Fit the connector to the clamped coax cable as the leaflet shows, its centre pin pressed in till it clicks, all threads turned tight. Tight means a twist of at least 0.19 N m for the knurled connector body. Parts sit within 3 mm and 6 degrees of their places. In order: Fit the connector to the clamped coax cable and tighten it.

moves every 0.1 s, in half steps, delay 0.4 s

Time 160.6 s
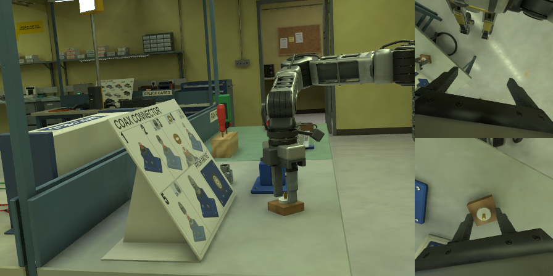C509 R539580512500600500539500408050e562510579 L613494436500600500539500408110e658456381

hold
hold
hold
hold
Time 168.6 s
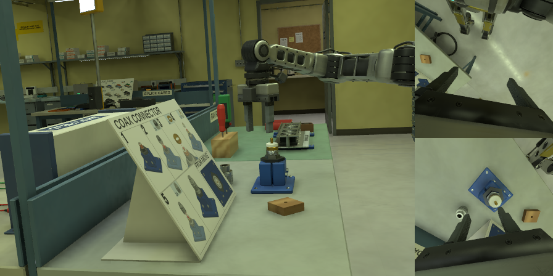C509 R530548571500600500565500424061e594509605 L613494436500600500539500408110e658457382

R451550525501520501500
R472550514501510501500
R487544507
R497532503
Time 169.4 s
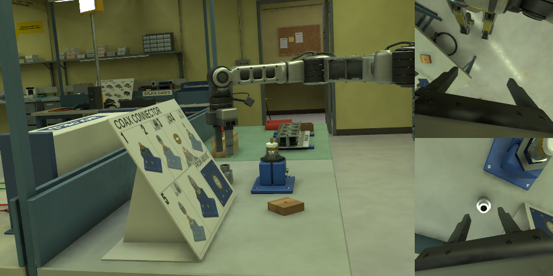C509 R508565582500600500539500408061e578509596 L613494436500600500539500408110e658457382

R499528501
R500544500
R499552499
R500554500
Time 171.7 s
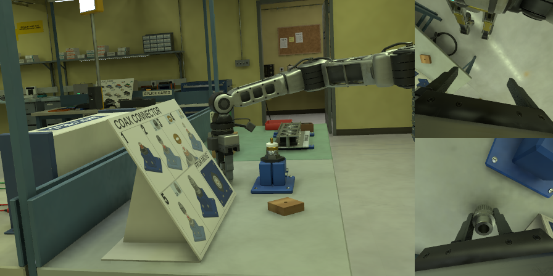C509 R507581582500600500543500410041e577512595 L613494436500600500539500408110e658457382

R534410483500462500500
R553428471500462500500
R572446464501464499500
R583464458501464499500
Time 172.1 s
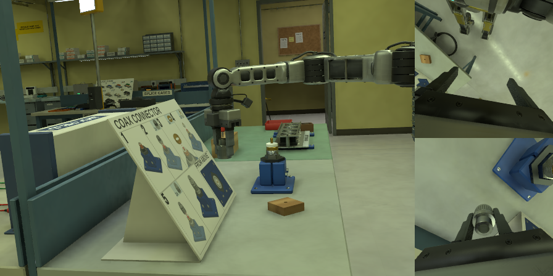C509 R508562582500600500564500423041e579508596 L613494436500600500539500408110e658457382

R586478455499462499500
R582488457499464499500
R573498462499470499500
R553518471499480499500
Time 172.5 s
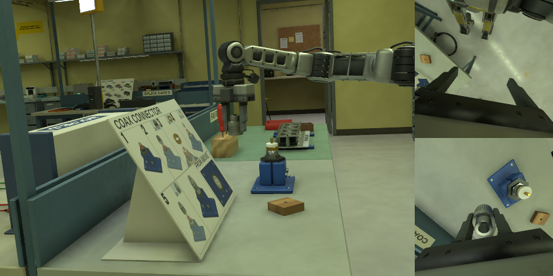C509 R518546577499600500583501444041e585507601 L613494436500600500539500408110e658457382

R535536481499490499500
R515542490
R506536497
R500520500
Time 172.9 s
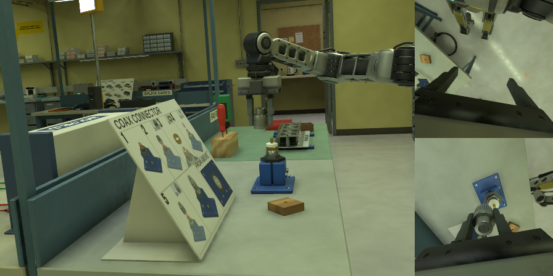C509 R535543568499600501594501467041e594509605 L613494436500600500539500408110e658457382

hold
hold
hold
R500500500
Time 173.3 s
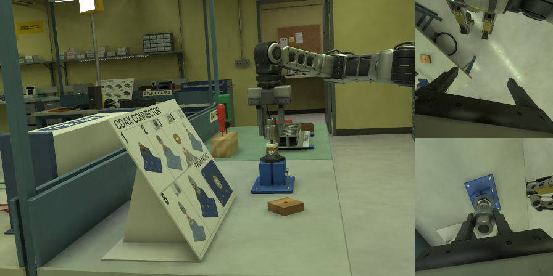C509 R540551566499600500596500471041e598509607 L613494436500600500539500408110e658457382

R500502500
R500506500
R500506500
R500506500
R500504500
R500506500
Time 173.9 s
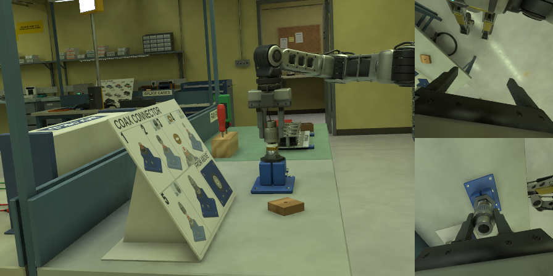C509 R540552566499600500596500471041e598509607 L613494436500600500539500408110e658457382

R500508500
R500508500
R500508500
R500508500
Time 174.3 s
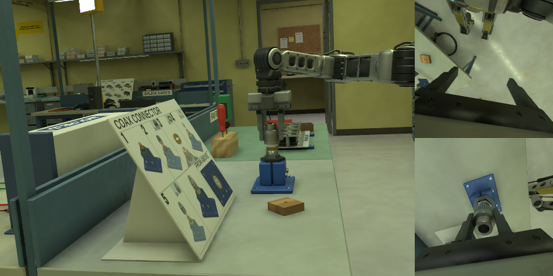C509 R540554566499600500596500471041e599509607 L613494436500600500539500408110e658457382

R500508500
R500508500
R500506500
R501506499
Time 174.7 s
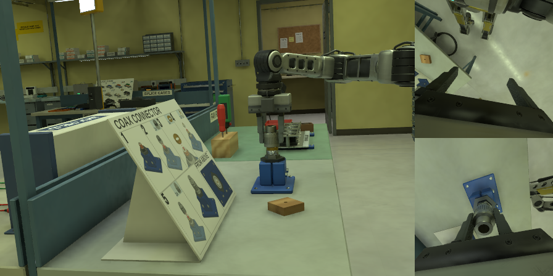C509 R540556566499600500596501471041e599509607 L613494436500600500539500408110e658457382

R501506499
R500506500
R500504500
R500504500
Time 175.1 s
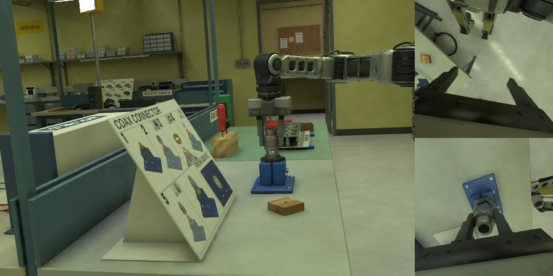C509 R540557566499600500596500471041e599509607 L613494436500600500539500408110e658457382

R500506500
hold
hold
hold
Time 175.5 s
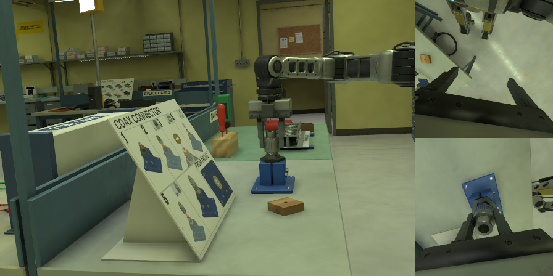C509 R540559566500600500596500471041e599509607 L613494436500600500539500408110e658457382

R500502500500530500504e500506497
R500502500500564500500
R500502500500590500500
R500502500500604500500
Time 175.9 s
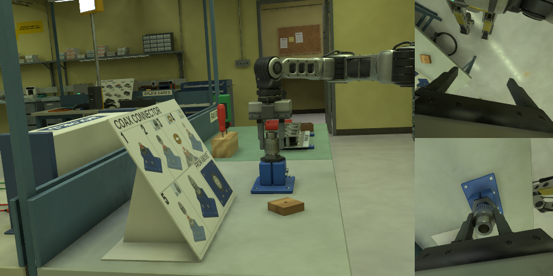C509 R540560566500600500596500471041e599509607 L613494436500600500539500408110e658457382

R500502500500612500500
R500502500500614500500
R500502500500614500500
R500502500500614500500e500506500 Le500498500
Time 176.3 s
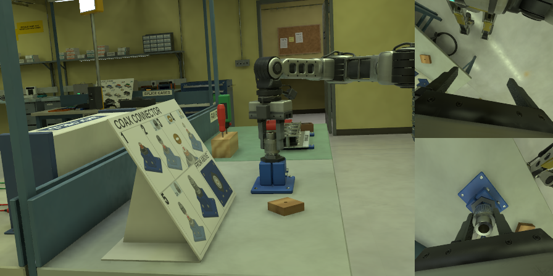C509 R540560566500600500570500429042e599510607 L613494436500600500539500408110e658457382

R500502500500614500500
R500502500500614500500
R500502500500614500500
R500502500500614500500
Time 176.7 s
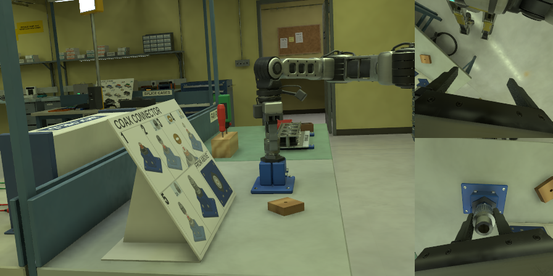C509 R540560566500600500494500400042e599509607 L613494436500600500539500408110e658457382

R500502500499614501500
R500502500499614501500
R500502500500614500500
R500502500500612500500e500506500 Le500498500
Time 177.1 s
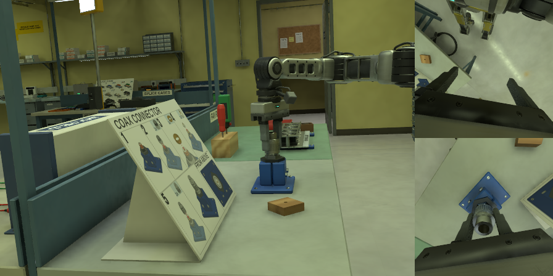C509 R540560566500600500422500437042e599510607 L613495436500600500539500408110e658457382

R499502499500598500500
R499502499500578500500
R500502500499546501500
hold
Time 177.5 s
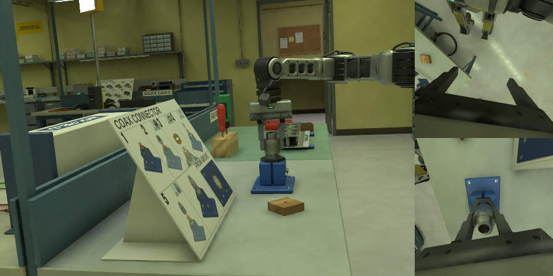C509 R540560566500600500401500516042e599509607 L613494436500600500539500408110e658457382

R500502500500502500500
hold
R500500500
hold
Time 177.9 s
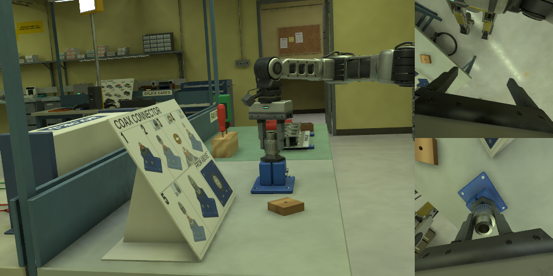C509 R540560566500600500419500559042e599510607 L613495436500600500539500408110e658457382

hold
hold
R500498500
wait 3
R500500500500500500510
R500502500500498500507
R499502499500490500500
R499502499500464500500
R500500500500436500500
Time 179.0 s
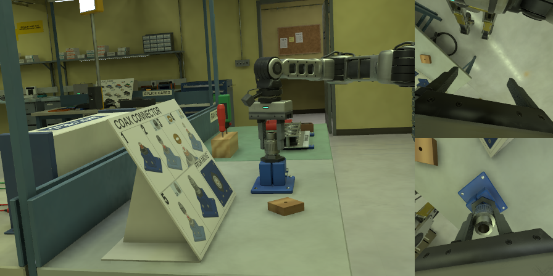C509 R540560566500600500419500559042e599510607 L613494436500600500539500408110e658457382

R500500500500410500500
R500500500500394500500
R500502500500388500500
R500500500500386500500
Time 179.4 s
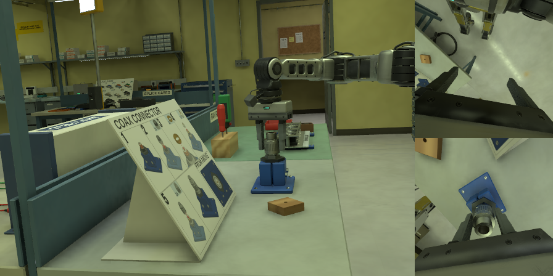C509 R540560566500600500410500543049e599510607 L613494436500600500539500408110e658457382

R500500500500386500500
R500500500500386500500
R500500500500386500500e500504500
R500500500500386500500
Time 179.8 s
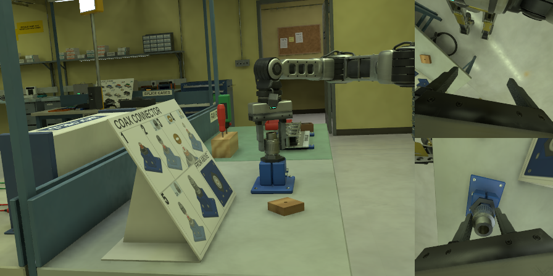C509 R540560566500600500405500469049e599510607 L613494436500600500539500408110e658457382

R500500500500388500500
R500500500500388500500
R500500500500386500500
R500500500501386501500
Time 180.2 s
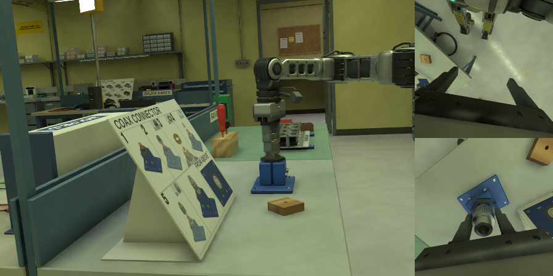C509 R540560566500600500460500408049e599509607 L613495436500600500539500408110e658457382

R500500500501386501500e500506500 Le500498500
R500500500500386500500
R499500501500386500500
R500500500500386500500
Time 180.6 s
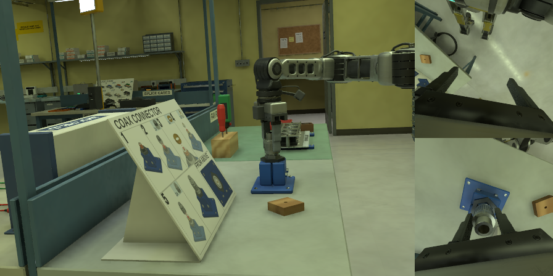C509 R540560566500600500541500409049e599509607 L613494436500600500539500408110e658457382

R500500500500386500500
R500500500500386500500
R500500500501386501500
R500500500501386501500
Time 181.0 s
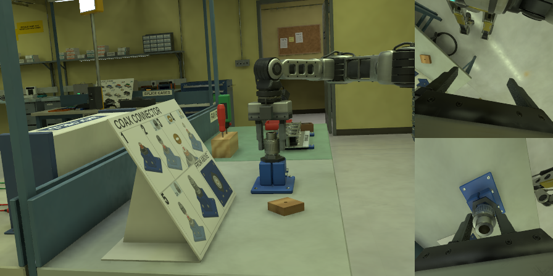C509 R540560566500600500598500479049e599510607 L613494436500600500539500408110e658457382

R500500500500388500500
R500500500500388500500e500506500 Le500498500
R500500500500386500500
R500500500500388500500
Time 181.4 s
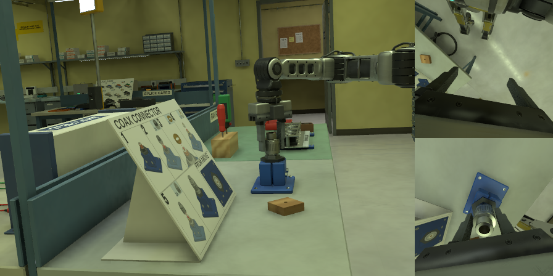C509 R540560566500600500586500550049e599509607 L613494436500600500539500408110e658457382

R501502501500400500500
R500500500501418501487
R500498500501454501500
R500500500500492500500
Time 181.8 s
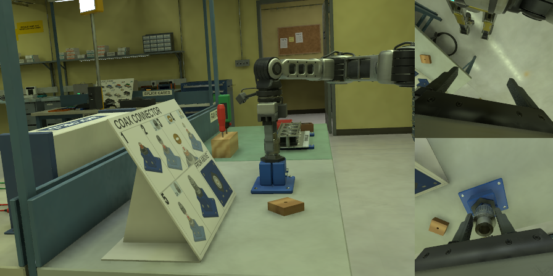C509 R540560566500600500521500598049e599510607 L613494436500600500539500408110e658457382

R500500500500534500500
R500500500500566500493
R500500500500590500504
R500500500500606500500
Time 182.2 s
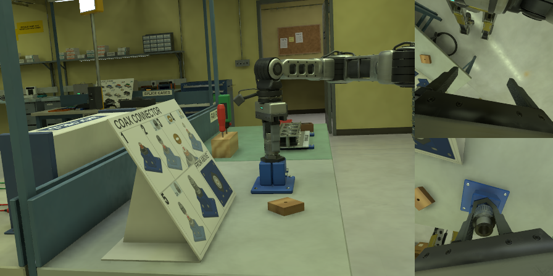C509 R540560566500600500474500597041e599510607 L613494436500600500539500408110e658457382

R500500500500612500500e500506500
R500500500500614500500
R500500500500614500500
R500500500499614501500
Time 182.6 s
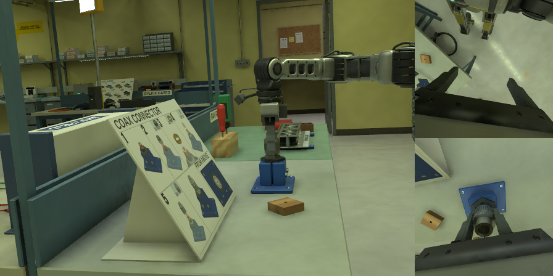C509 R540560566500600500525500597041e599509607 L613494436500600500539500408110e658457382

R500500500499614501500
R499500499500614500500
R499500499500614500500
R499500499499614501500
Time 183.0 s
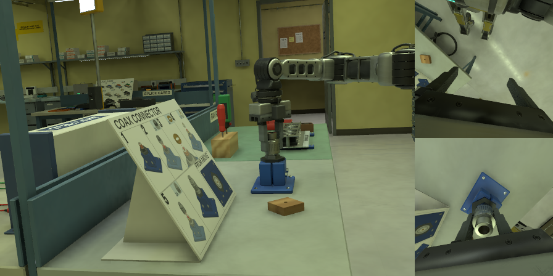C509 R540560566500600500589500546041e599510607 L613494436500600500539500408110e658458382

R499500499499614501500
R499500499499614501500e500506500 Le500498500
R499500499500614500500
R497500500500614500500
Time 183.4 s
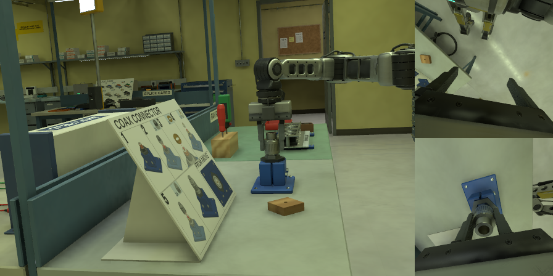C509 R540560566500600500594500465041e599509607 L613494436500600500539500408110e658458382

R497500500499614501500
R497500500500614503500
R497500500501614501500
R497500500500614500500
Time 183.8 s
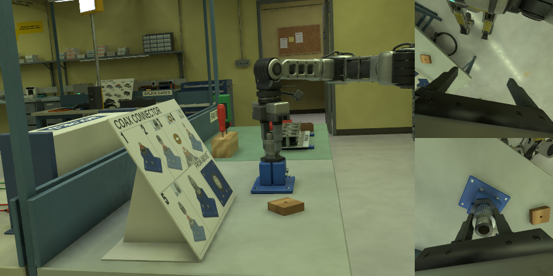C509 R540560566501600500537500407041e599510607 L613494436500600500539500408110e658457382

R497500500500614500500
R499500501501614501500e500506500 Le500498500
R499500501501614501500
R499500501500614500500
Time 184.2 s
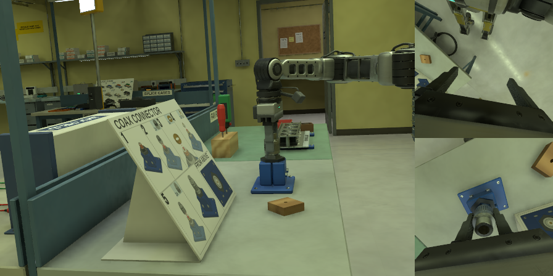C509 R540560566500600500456500410041e599510607 L613494436500600500539500408110e658457382

R499500501500614500500
R499500501501612501500
R499500501501600501500
R499500501500582500500
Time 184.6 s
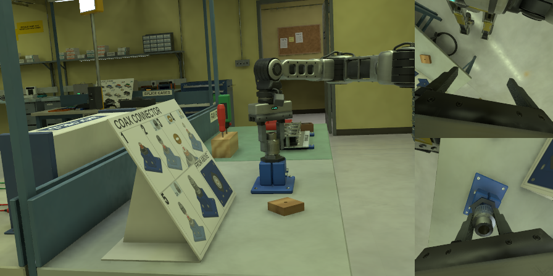C509 R540561566500600500404500473041e599510607 L613494436500600500539500408110e658457382

R499500501500548500500
hold
hold
hold
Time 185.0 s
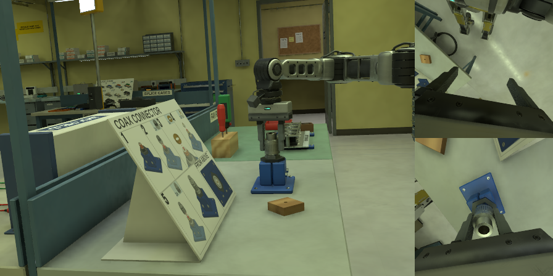C509 R540561566500600500412500547041e599510607 L613494436500600500539500408110e658457382

R500500500501498501510
R500500500501490501508
R500500500500464500500
R500500500500436500500
R500500500500410500500
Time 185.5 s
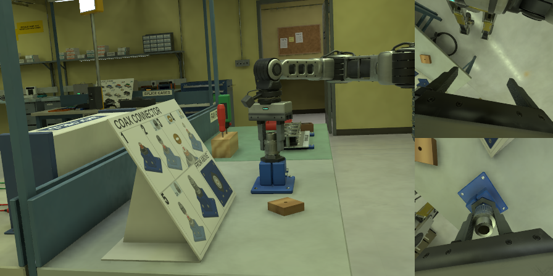C509 R540561566500600500419500559041e599509607 L613494436500600500539500408110e658457382

R501500501500394500500e500506500 Le500498500
R500500500500388500500
R500500500500386500500
R500502500501386499500
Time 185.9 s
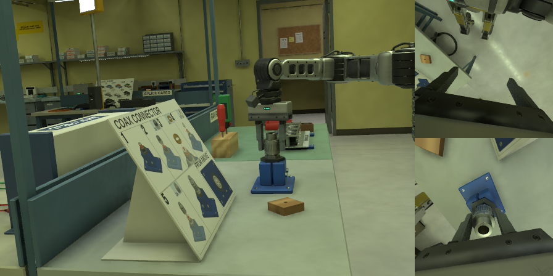C509 R540560566500600500407500537049e599509607 L613494436500600500539500408110e658457382

R500500500500386500500
R500500500500386500500
R500500500500386500500
R500500500500388500500
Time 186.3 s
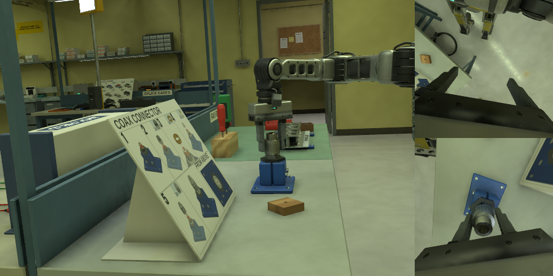C509 R540561566500600500409500459049e599510607 L613494436500600500539500408110e658457382

R500500500500388500500e500506500 Le499500499
R500500500500386500500
R500498500501386501500
R500500500501386501500
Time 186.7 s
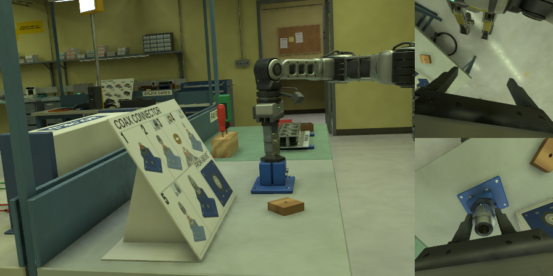C509 R540561566500600500470500405049e599509607 L613494436500600500539500408110e658457382

R500500500500386500500
R500500500501386499500
R500500500500386500500
R500500500500386500500
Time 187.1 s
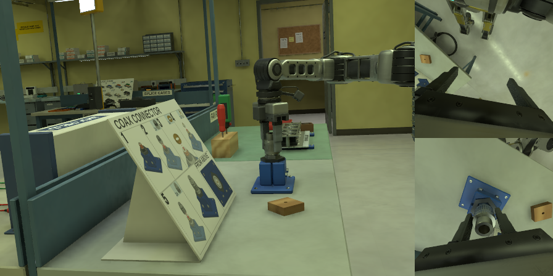C509 R540561566500600500550500413049e599510607 L613494436500600500539500408110e658457382

R500500500500386500500e500504500
R500500500501386501500
R500500500500388500500
R500500500500388500500
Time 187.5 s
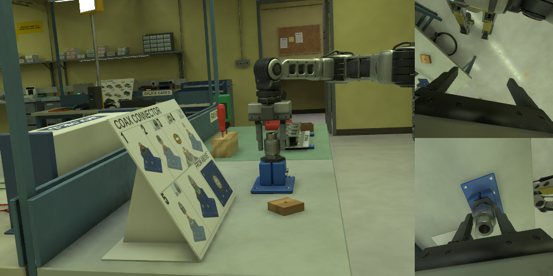C509 R540561566500600500598500479049e599509607 L613494436500600500539500408110e658457382

R500500500500386500500
R500500500500386500500
R500500500500388500500
R500500500500400500500e500506500 Le500498500
